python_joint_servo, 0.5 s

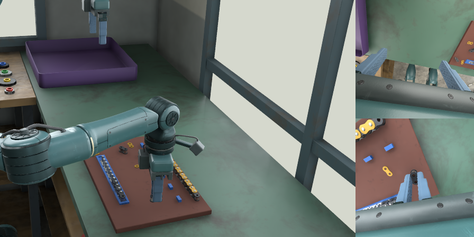R joints 117 60 -115 84 -77 92 -147, 491 -402 65, -1 0 -100, -22 -98 0, 13. L joints 140 23 -127 64 -45 100 -150, 508 202 267, 0 0 -100, 0 -100 0, 110. Torso joints 266. Base. Camera 127 -1281 727, 38 82 -44, 92 -39 7
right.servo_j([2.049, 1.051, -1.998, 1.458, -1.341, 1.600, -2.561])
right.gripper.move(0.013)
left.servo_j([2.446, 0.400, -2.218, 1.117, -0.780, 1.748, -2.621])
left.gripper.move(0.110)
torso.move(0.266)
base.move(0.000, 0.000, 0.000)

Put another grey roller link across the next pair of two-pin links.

right.servo_j([2.137, 0.983, -2.037, 1.759, -1.268, 1.540, -1.398])
right.gripper.move(0.000)
left.servo_j([2.447, 0.399, -2.217, 1.112, -0.780, 1.752, -2.622])
torso.move(0.265)
